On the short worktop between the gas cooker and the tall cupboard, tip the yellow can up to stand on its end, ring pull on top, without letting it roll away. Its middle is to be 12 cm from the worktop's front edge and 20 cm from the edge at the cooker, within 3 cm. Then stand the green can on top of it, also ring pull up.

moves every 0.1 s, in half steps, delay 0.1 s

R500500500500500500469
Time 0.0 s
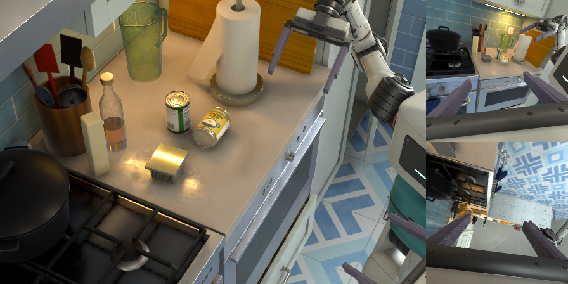C544 R549766576460546420591508459128e607801649 L578784473444528578570467563128e659827413

R493508506503500499500
R482522516509502495500
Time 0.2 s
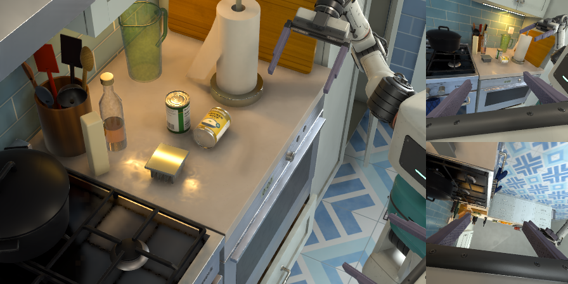C544 R549766576460546420591508459128e607801649 L578785473444528578570467563128e659827413

R468538527517504490500
R455554537525506487500
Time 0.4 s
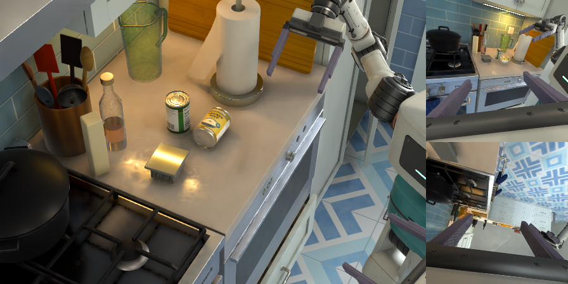C544 R547768578461548422591508459118e607800649 L578784473444528578570467563128e659827413

R447564540531506485500
R442568542531508485500
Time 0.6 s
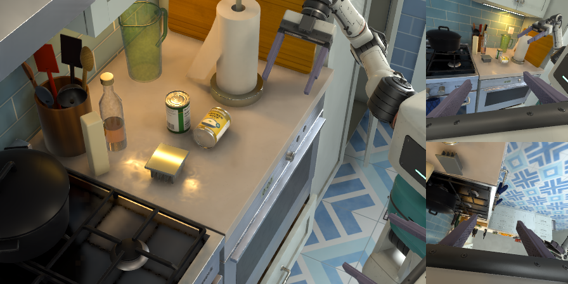C544 R541776583462560429590507458097e607797650 L578784473443528578570467563128e659827413

R439570543531508485500e472468505
R438572545531508485500
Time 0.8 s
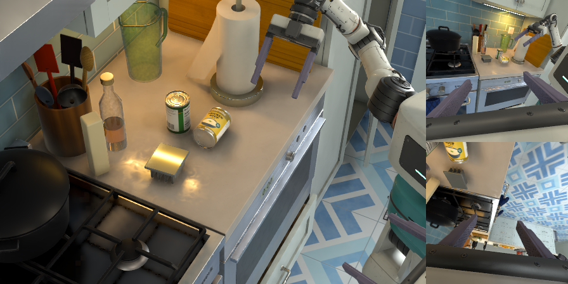C544 R535783587464569437590506456097e605793651 L578784473443528578570467563128e659827413

R438572547530506487500
R439570549528506486500
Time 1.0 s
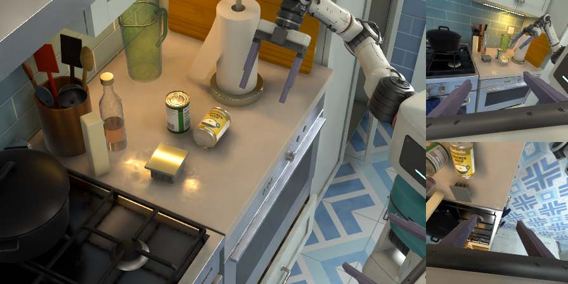C544 R530789591467576444589506455097e601790651 L578785473443528578570467563128e659827413

R441568550525506487500
R440568552525506489500
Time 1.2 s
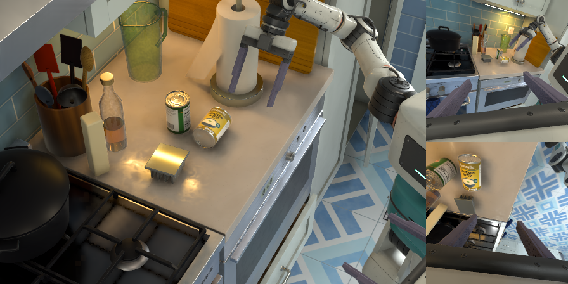C544 R521799598471585455589506454097e598786651 L578784473443528578570467563128e659827413

R443568555523506488500e467484496
R445566559520504489500e461486494
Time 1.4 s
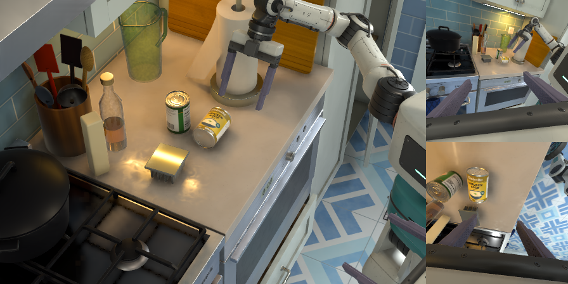C544 R515806603475589463588506453097e595783651 L578784473443528578570467563128e659827413

R450562563519502491500e466486494
R455562567517502492500e470490493
